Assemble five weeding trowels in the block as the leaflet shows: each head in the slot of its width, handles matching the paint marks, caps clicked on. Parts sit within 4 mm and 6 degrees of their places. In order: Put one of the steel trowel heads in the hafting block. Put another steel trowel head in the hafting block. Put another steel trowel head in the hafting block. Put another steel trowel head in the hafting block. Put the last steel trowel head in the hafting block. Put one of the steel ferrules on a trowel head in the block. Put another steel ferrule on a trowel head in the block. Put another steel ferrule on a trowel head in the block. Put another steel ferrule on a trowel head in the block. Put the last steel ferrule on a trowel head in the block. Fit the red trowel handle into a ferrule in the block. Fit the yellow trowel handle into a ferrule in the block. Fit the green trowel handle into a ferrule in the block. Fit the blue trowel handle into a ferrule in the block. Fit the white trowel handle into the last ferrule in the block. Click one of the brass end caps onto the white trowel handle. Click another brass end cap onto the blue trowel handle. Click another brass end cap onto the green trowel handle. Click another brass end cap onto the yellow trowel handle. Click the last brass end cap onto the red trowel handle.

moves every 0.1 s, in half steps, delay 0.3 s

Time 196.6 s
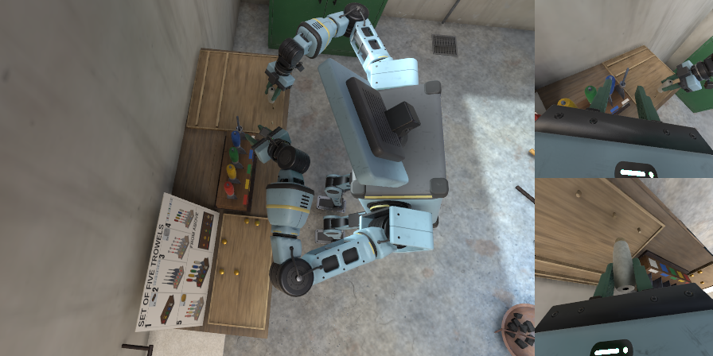C572 R504778433468591473563500423031e579742493 L490733372446553565577500564042e516716261

R455422443 L500502503
R452422443
R454422441
R455424443501500501500
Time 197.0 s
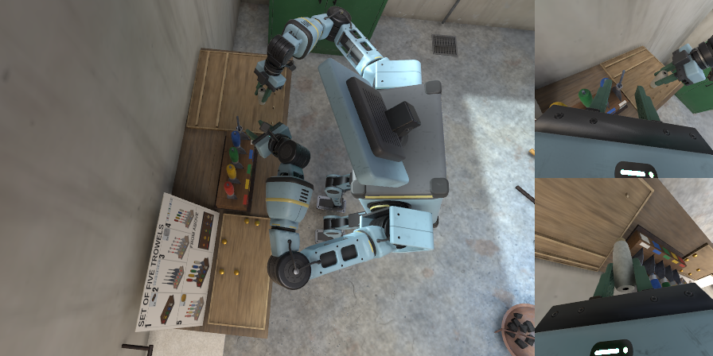C572 R495763422468591473563499423031e565739487 L490733375446553565577500564042e515716263

R455422443e440448439
R455430446
R460440450 L501500501
R467468457
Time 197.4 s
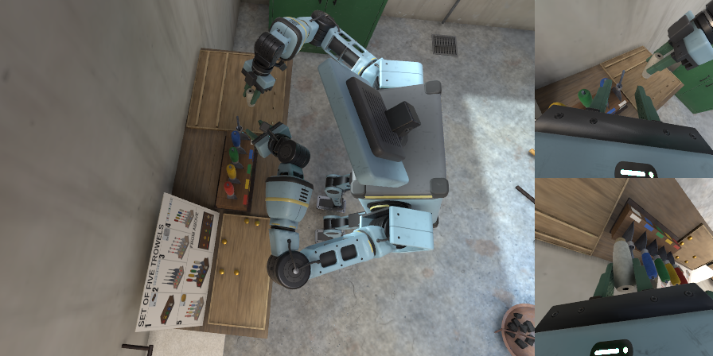C572 R485746409468591473563500423031e548732474 L490733375446553565577500564042e515716263

R474492467
R484504479
R491504489
R496502496
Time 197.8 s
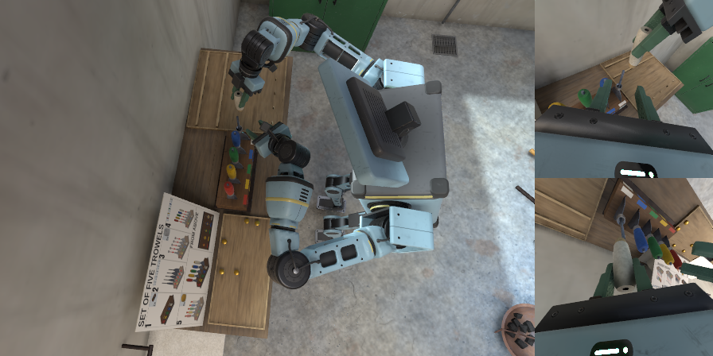C572 R476733398468591474563500423031e539723462 L490733375446553566577500564042e515716263

R497500497
hold
hold
hold
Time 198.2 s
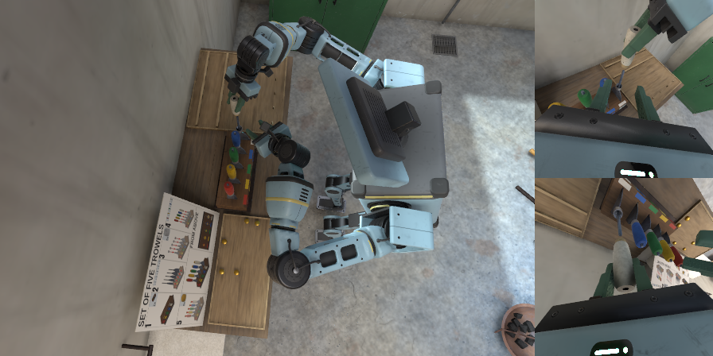C572 R473734395467591473563500423031e537723459 L490733375446553566577500564042e515716263

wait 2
R503516500
R506528500
R503522500
hold
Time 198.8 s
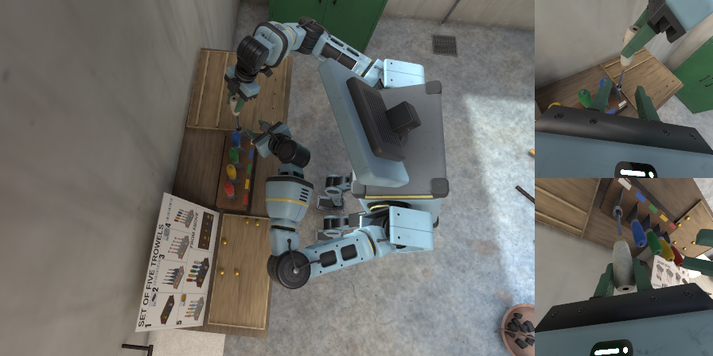C572 R473735395467591473563500423031e537724459 L490733375446553566577500564042e515716263

hold
hold
R501506501
R501510501
R499512501
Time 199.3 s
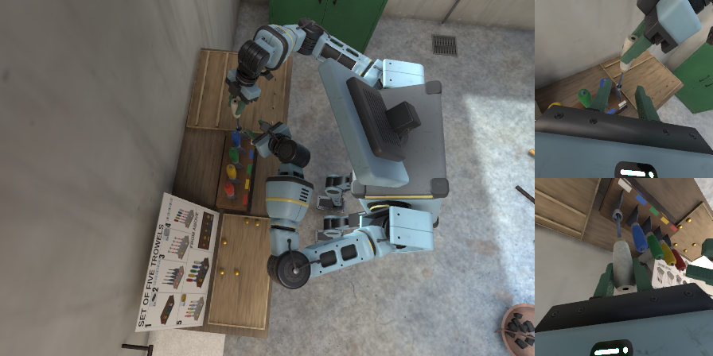C572 R474738395467591473563500423031e537725460 L490733375446553566577500564042e515716263

R499512501
R500508500
hold
hold
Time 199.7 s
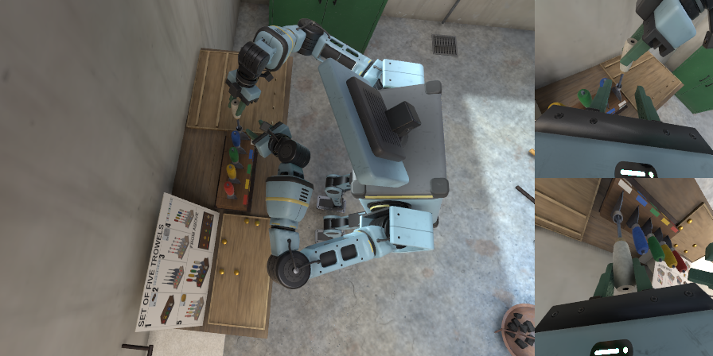C572 R474740395467591473563500423031e537726460 L490733375446553566577500564042e515716263

R500524500
R500550500
R500566500e509530517
R500568500 Le503494500
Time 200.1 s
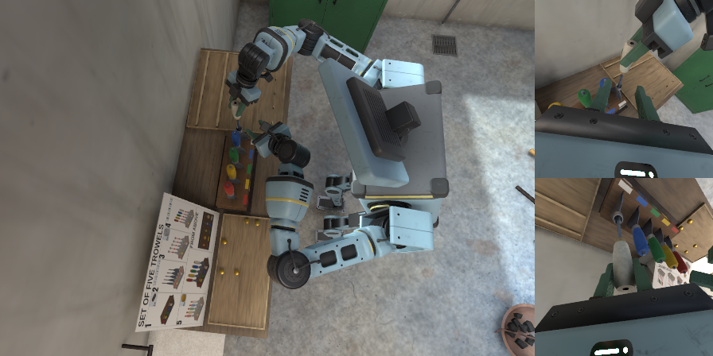C572 R474741395467591473563500423031e537727460 L490733375446553566577500564042e515716263

R500558500
R501546499
R500538500
R500528500
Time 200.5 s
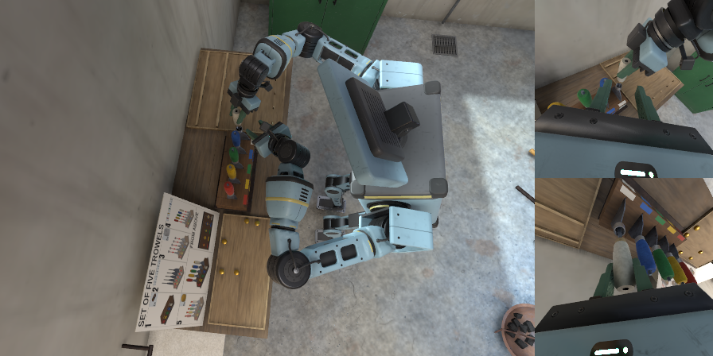C572 R474756395467591474563500423031e539733463 L490733375446553566577500564042e515716263

R501526501
R503526500
R500514500
R500504500
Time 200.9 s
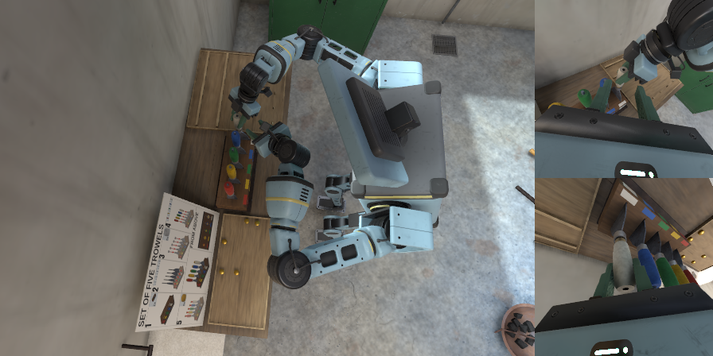C572 R474764395467591474563500423031e540739465 L490733375446553566577500564042e515715263

hold
hold
R500500500500500500526
hold
hold
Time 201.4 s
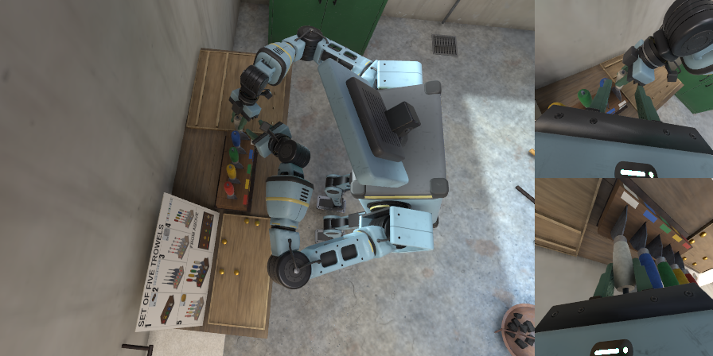C572 R474766395467591474563500423031e540740465 L490733375446553566577500564042e515715263

hold
hold
hold
R504474504 L495518476499496496497
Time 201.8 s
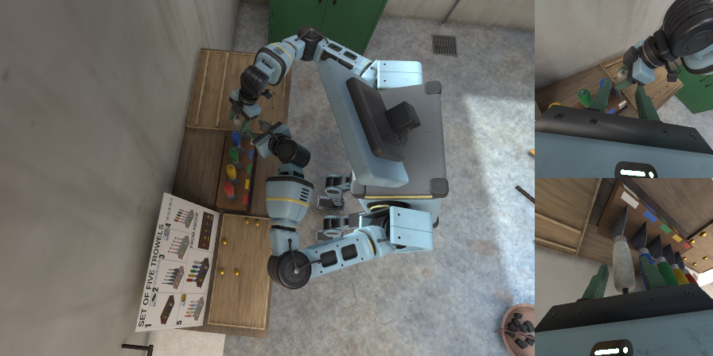C572 R474766395467591474563500423057e540740465 L490733375446553566577500564042e515715263

R511444508 L489538451496490493500
R521422512499500501500 L485556430494484492500
R533418518497500503500 L484564421494480489500
R557440524492498509500 L484568415493480487500e523528442
R580470530486498514500 L484568415494480489500e527524443
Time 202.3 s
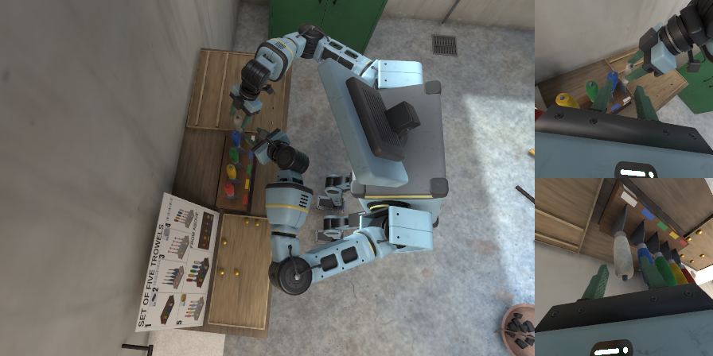C572 R476756397467590473563500423057e541735466 L488741366444557560573499569039e517719256

R590486534483498517500e585514579 L483568417494480489500e530526446
R593490534485496519500e598512578 L480568417493480487500e530528449
R590490537485496519500e609510572 L475566417491480489500e530524457
R587492542483496517500e627508567 L473570416491480489500e530526457
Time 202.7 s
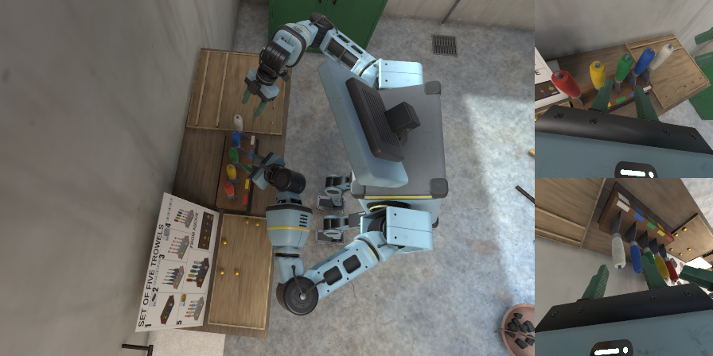C572 R490747402460585466564500423057e549734475 L485754349441563550562496578039e521724247

R583488549482496516500 L470568418493480487500e529526461
R576488551485496516500 L467566419494478489500e528522468
R557490541487498513500 L465566419494478489500
R537492528490498510500 L460564420494480489500
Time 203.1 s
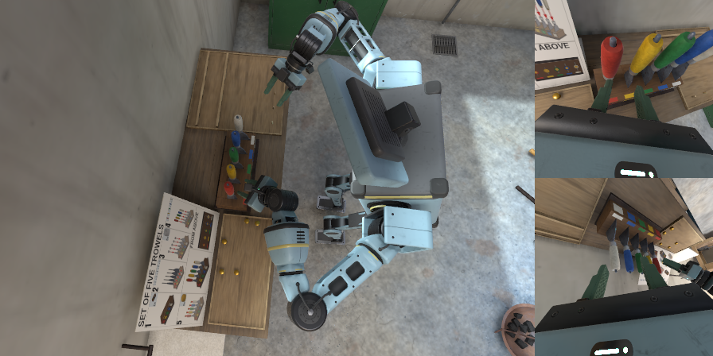C572 R511744412448572455566500425057e581736494 L479771329441572536548495588039e529731234

R520498517 L459568422493480487500
R512498511497500503500 L458564423493480487500
L458564423491480489500e508512491
L459564424493480490500e504510496
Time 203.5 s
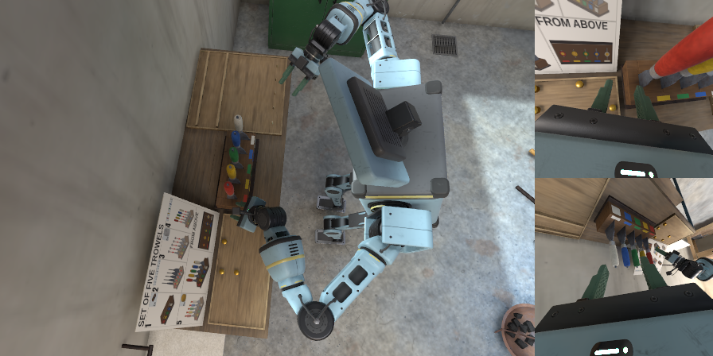C572 R521742419443565449567501426057e604732498 L471785311443578524533495594039e535736229

R500500500 L465560433496482490500
L474558447496484490500
L485550469496486493500
L497542489496490496500
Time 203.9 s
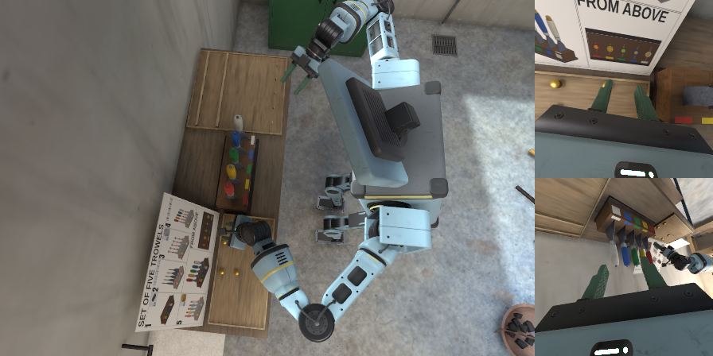C572 R521742420443564449567500426057e606732498 L463797296446583513520498598039e536738228

L500528497497494497500
L500516500
R500500500 L500508500
hold
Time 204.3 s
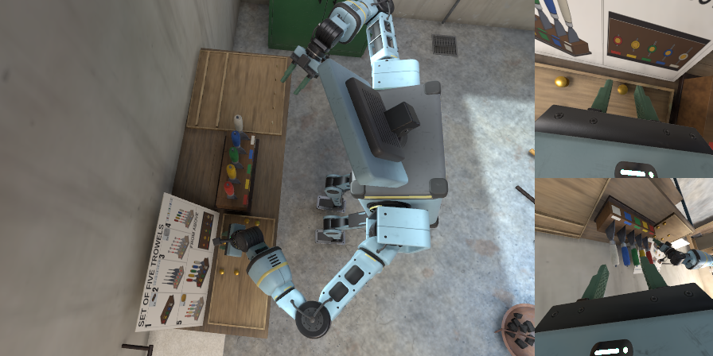C572 R521742420443564449567500426057e606732498 L460808290450586506511500599039e534742229

hold
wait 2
L499508501
L499516501
L500520503
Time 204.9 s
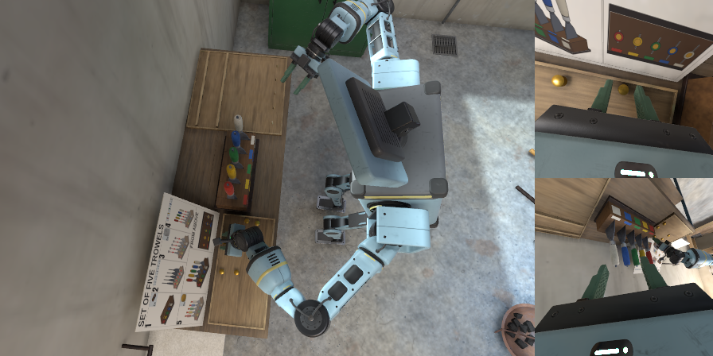C572 R521742420443564449567500426057e606732498 L460809290450586505511500599039e534743230

L500518500
L500510500
hold
hold
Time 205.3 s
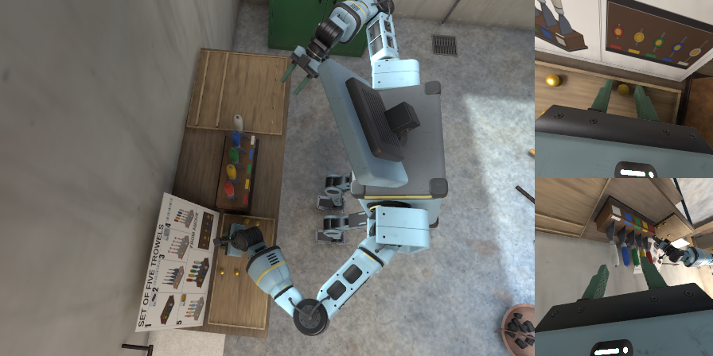C572 R521742420443564449567500426057e606732498 L460813291450586505511500599039e534744230

hold
hold
L500500500500498500461
hold
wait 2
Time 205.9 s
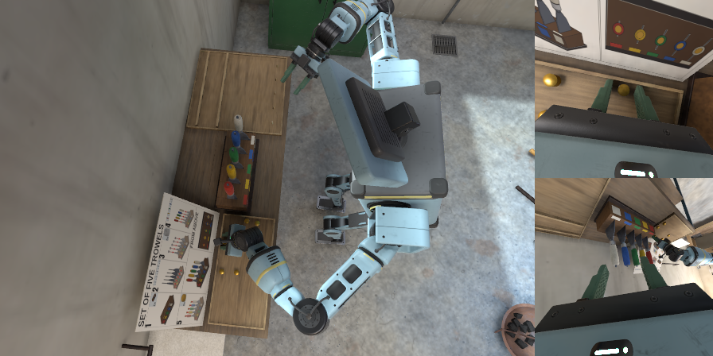C572 R521742420443564449567500426057e606732498 L460813291450586505510500599039e534745230

hold
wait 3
L501470501e500480497
L504440507
L518428534
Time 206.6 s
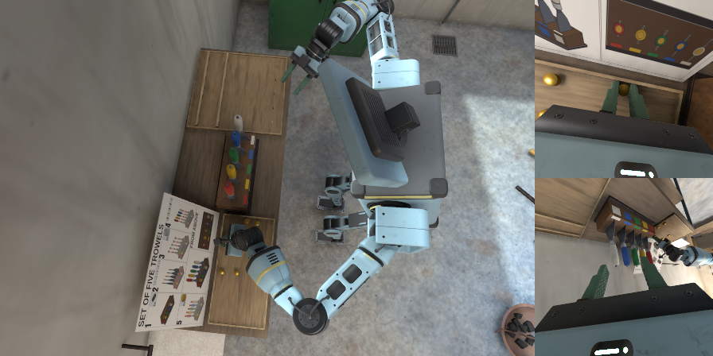C572 R521742420443564449567500426057e606732498 L460813291450586505510500600019e534745231

L535434562
L544440578
L547446584e465478539
L548450585e463474545
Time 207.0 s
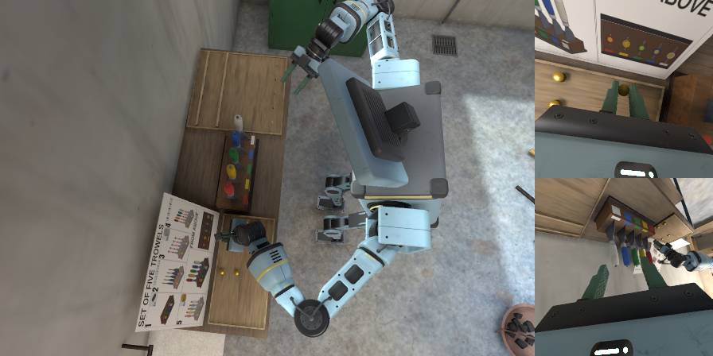C572 R521742420443564449567500426057e606732498 L463802296450586505510500600019e533740230

L548450585e460476553
L547450584e460478559
L544450587e459476566
L538448590e459472577
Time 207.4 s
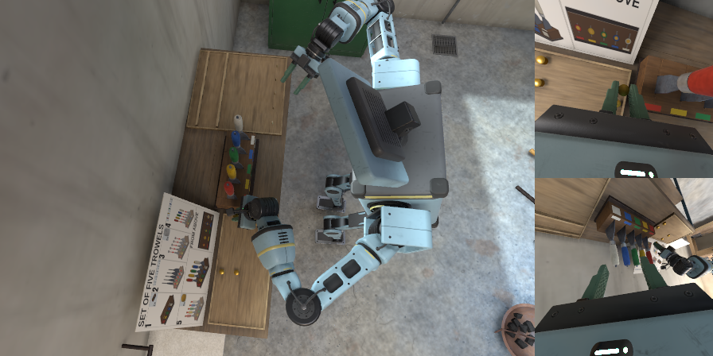C572 R521742420443564449567500426057e606732498 L473789314450586505510500600019e526736238

L531448591e462470583
L524446593e466470590
L519448593e473466591
L510446596
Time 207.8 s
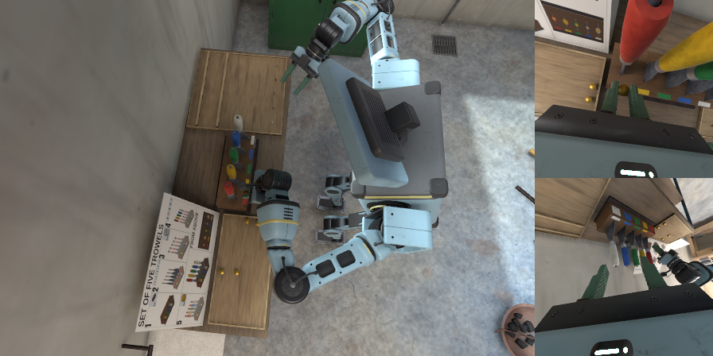C572 R521742420443564449567500426057e606732498 L482778334450586505510500600019e517730252

L503446595
L499448596
L495446595500502500500
L493446596
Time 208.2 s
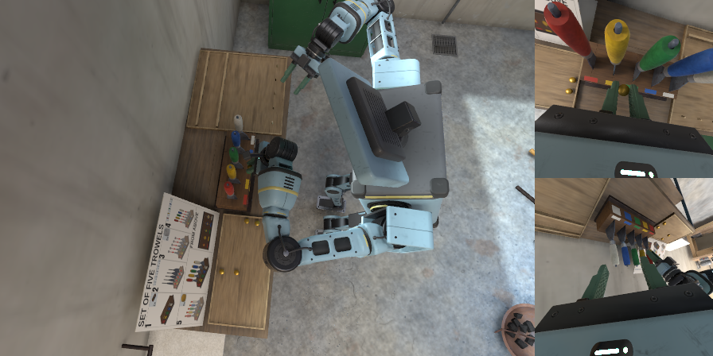C572 R521742420443564449567500426057e606731498 L486765357450586505510500600019e511721278

L495448595
L492454589
L489464578
L484478560
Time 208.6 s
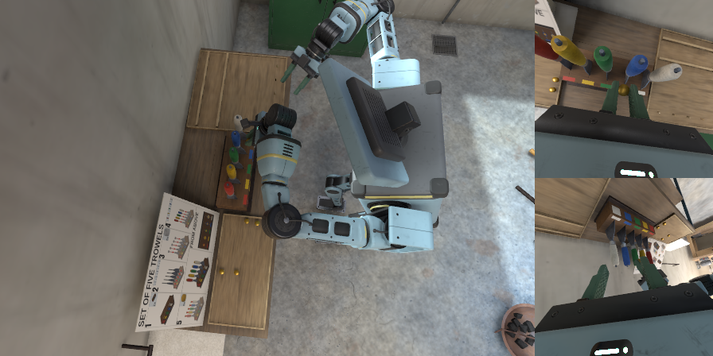C572 R521742420443564449567500426057e606731498 L484753378451587505510500599019e512715300

L481492543
L485500524
L490502513
R500500500 L494500506
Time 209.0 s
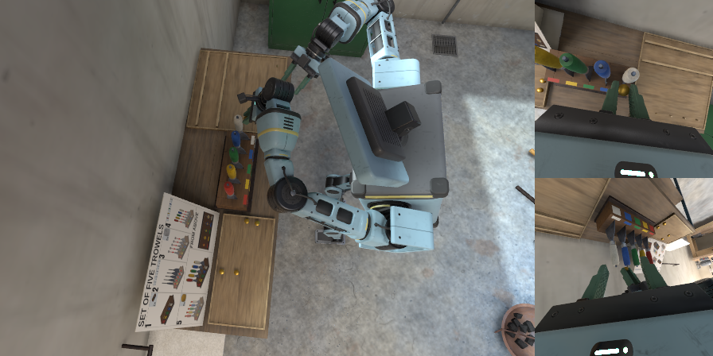C572 R521742420443564449567500426057e606731498 L482748391451587505510500599019e515713312

hold
hold
hold
L499500501
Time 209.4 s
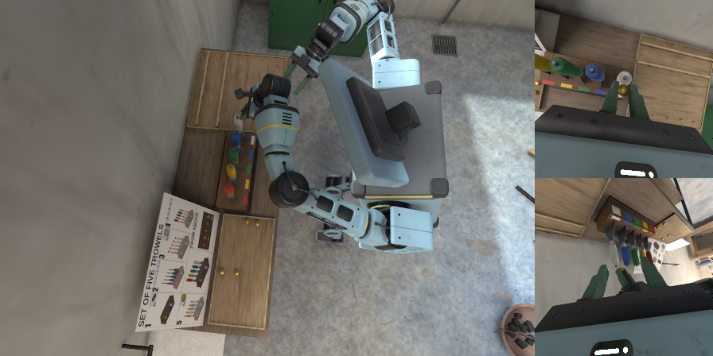C572 R521742420443564449567500426057e606731498 L480748394450587505510500599019e516713316

hold
L500500500
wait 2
L486502503
L473504505
L473508505
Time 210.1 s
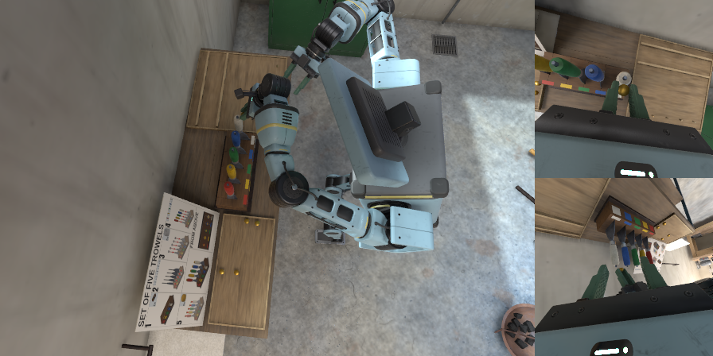C572 R521742420443564449567500426057e606731498 L480748394450587505510500599019e516713316

L479508502
L487504502
hold
hold
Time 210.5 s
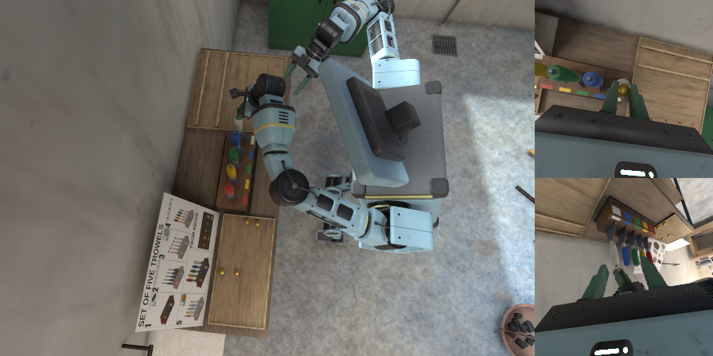C572 R521742420443564449567500426057e606731498 L476749395450587505510500599019e517714317

hold
L500510500
L503518500
L503514500
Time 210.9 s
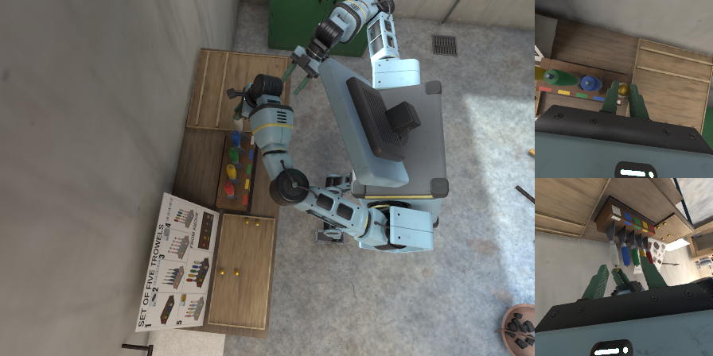C572 R521742420443564449567500426057e606731498 L474749395450587505510500599019e517714318

hold
hold
hold
hold
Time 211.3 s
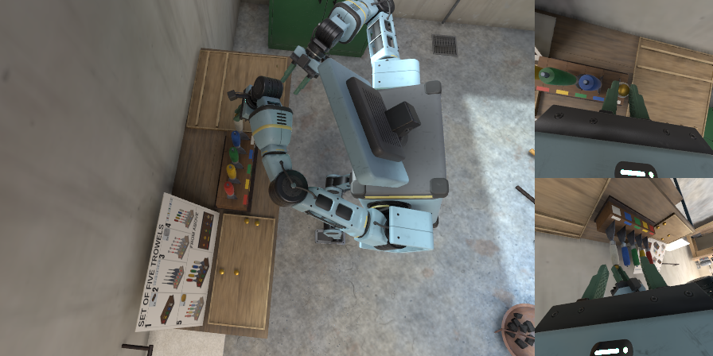C572 R521742420443564449567500426057e606731498 L474752395450587505510500599019e516716318

L500504500
L500510500
L500514500
L500516500
L500518500
L500516500
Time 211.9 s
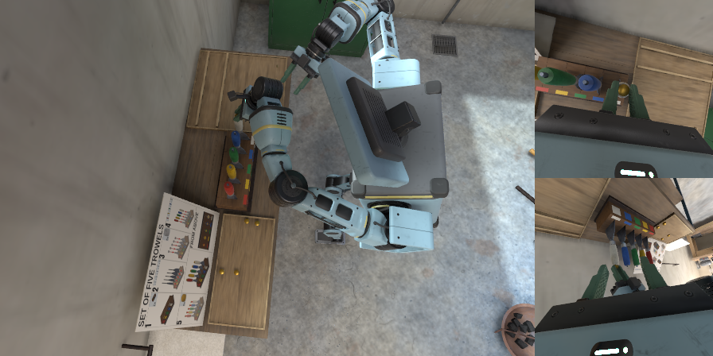C572 R521742420443564449567500426057e606731498 L474752395450586505510500599019e516716317

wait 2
L500508500
L500500500
L500492500
L500486500
